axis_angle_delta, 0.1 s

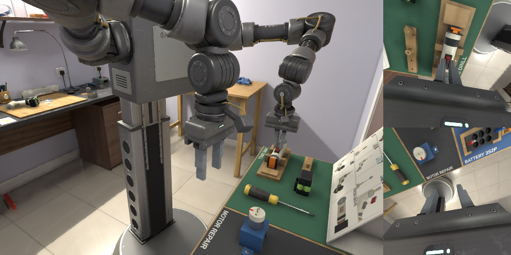R 462 -214 1009, 0 0 -100, 9 -100 0, 46. L 413 243 881, 0 1 -100, -97 -24 0, 9. Base. Camera 744 -547 1291, -65 65 -39, 70 71 1

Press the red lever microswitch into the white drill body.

right position: 0.0 0.0 0.0
left position: 0.0 0.0 -0.3; rotation: -0.61 -0.73 0.30 0.1; gripper: 0.0
